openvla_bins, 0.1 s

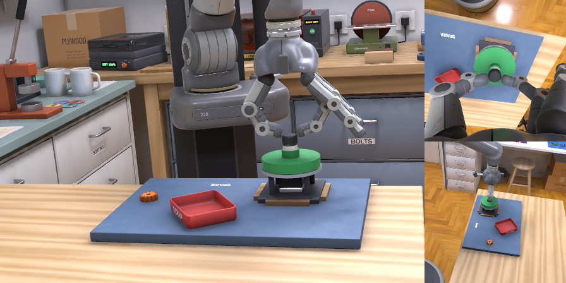R 140 -12 1274, 8 97 25, 99 -4 -16, 24, tips 0 -25 158, 30 122 160, 0 22 160, -30 120 161. Camera 445, -8 -97 -25

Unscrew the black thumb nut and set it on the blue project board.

128 128 128 131 168 138 41 128 128 128 128 128 128 128 128 128 128 128 128
